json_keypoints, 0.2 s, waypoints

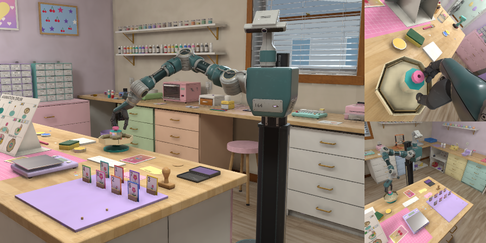R 229 -705 117, 1 -1 -100, 7 -100 1, 36, tips 16 23 124, 24 77 126, 6 71 125, -10 41 66, -22 39 60. Base. Camera 1743 475 459, -87 -47 -16, -48 88 0
{"arm": {"points": [227.7, -703.9, 237.2, 226.8, -676.9, 117.0, 230.5, -732.8, 117.4], "thumb": [15.6, 23.1, 124.3], "index": [24.4, 77.4, 125.9], "middle": [6.4, 70.9, 125.0], "ring": [-10.3, 40.7, 66.1], "little": [-21.7, 38.7, 59.7]}, "base": [0.0, 0.0, 0.000]}

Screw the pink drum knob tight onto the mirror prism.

{"arm": {"points": [228.4, -702.9, 236.8, 227.3, -678.4, 116.6, 230.7, -728.6, 116.9], "thumb": [15.5, 23.1, 124.3], "index": [22.7, 65.2, 124.0], "middle": [6.4, 70.9, 125.1], "ring": [-10.3, 40.8, 66.2], "little": [-21.4, 38.7, 59.8]}}
